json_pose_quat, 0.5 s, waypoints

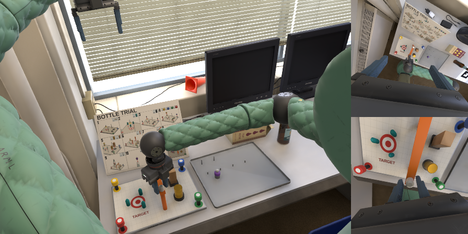R 681 71 876, 1 0 -100, 27 -96 0, 33. L 898 106 1413, 0 0 -100, 0 -100 0, 110. Base. Camera 67 251 1585, 77 -34 -54, -46 -88 -10
{"right": {"position": [0.681, 0.071, 0.876], "rotation": [0.000, -0.990, -0.138, -0.003], "gripper": 0.033}, "left": {"position": [0.898, 0.106, 1.413], "rotation": [0.000, -1.000, 0.000, 0.001], "gripper": 0.110}, "base": [0.000, 0.000, 0.000]}

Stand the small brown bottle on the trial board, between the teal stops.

{"right": {"position": [0.682, 0.053, 0.915], "rotation": [0.001, -0.990, -0.141, -0.002]}, "left": {"position": [0.898, 0.107, 1.414], "rotation": [0.001, -1.000, 0.000, 0.000]}}
